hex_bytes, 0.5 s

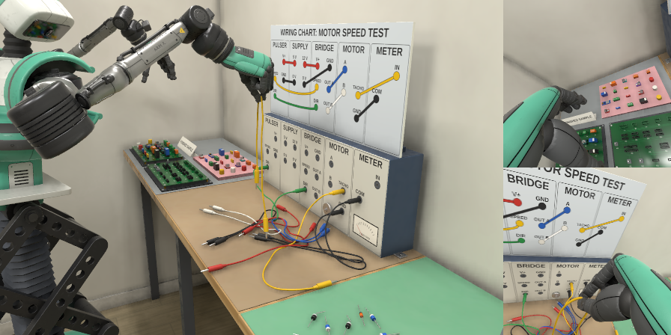R 20 144 962, 18 90 40, 98 -17 -6, 0, tips 14 41 125, 17 50 125, 6 45 63, -10 43 56, -22 42 51. L -319 157 1487, 0 100 0, -70 0 -71, 96, tips 15 12 123, 21 -106 124, 4 -106 125, -13 -107 122, -28 -104 102. Base. Camera 510, 0 31 95, 100 1 0

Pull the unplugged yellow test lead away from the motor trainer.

B9261697589B92B6DEFFC8008008008008008008008008008008008008008008007E77F480A800800800000800800800800800800800800800800800800800800800800800800
